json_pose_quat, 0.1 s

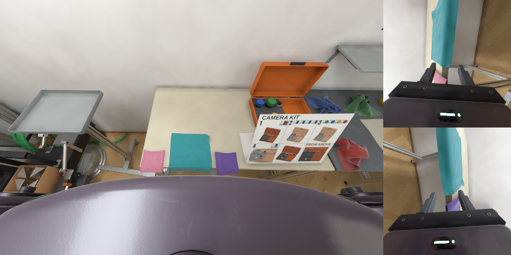R 229 -111 2, 90 26 -35, 36 -1 93, 55. L 231 125 2, 90 -28 -35, -36 0 -93, 55. Base. Head 0 60. Camera 117 0 727, 50 0 -87, 0 -100 0
{"right": {"position": [0.229, -0.111, 0.002], "rotation": [0.319, 0.528, 0.628, 0.474], "gripper": 0.055}, "left": {"position": [0.231, 0.125, 0.002], "rotation": [0.313, -0.522, 0.634, -0.477], "gripper": 0.055}, "base": [0.000, 0.000, 0.000], "head": [0.001, 1.051]}

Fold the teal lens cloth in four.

{"right": {"position": [0.232, -0.110, 0.002]}, "left": {"position": [0.234, 0.123, 0.002]}}
